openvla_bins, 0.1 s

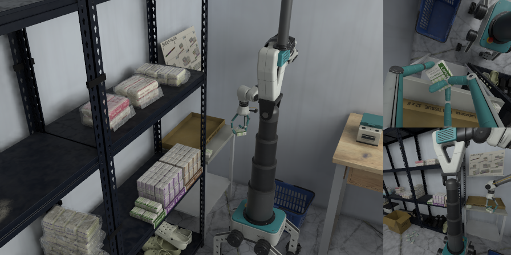R 329 36 2725, 0 87 49, -66 37 -66, 68, tips 0 -41 200, -31 -18 157, -37 24 200. Base. Camera 2117, 0 -87 -49

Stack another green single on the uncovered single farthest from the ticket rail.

118 137 112 128 147 139 77 128 128 128 128 128 128 128 128 128 128 128 128
